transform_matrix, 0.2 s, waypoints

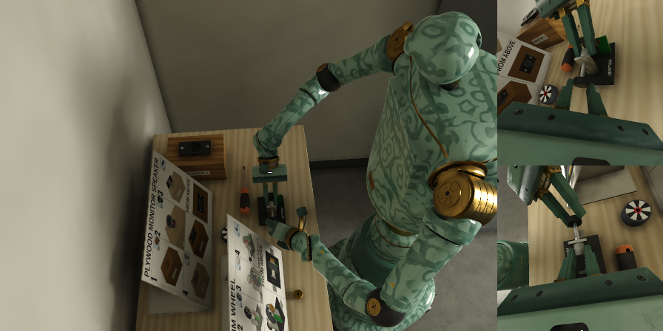R 433 -64 65, -1 65 -76, 100 1 0, 17. L 432 15 61, 45 -71 -54, -76 1 -64, 26. Base. Camera 477 757 1415, 1 -59 -81, -100 4 -5
right matrix: -0.009 1.000 -0.006 0.433 0.760 0.011 0.650 -0.064 0.650 0.001 -0.760 0.065; gripper: 0.017
left matrix: -0.460 -0.765 0.451 0.432 -0.706 0.007 -0.708 0.015 0.538 -0.644 -0.544 0.061; gripper: 0.026
base: 0.000 0.000 0.000

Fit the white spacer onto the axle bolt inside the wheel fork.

right matrix: -0.009 1.000 -0.006 0.433 0.760 0.010 0.649 -0.063 0.649 0.001 -0.760 0.065; gripper: 0.057
left matrix: -0.460 -0.764 0.453 0.432 -0.706 0.005 -0.708 0.016 0.539 -0.645 -0.542 0.062; gripper: 0.000
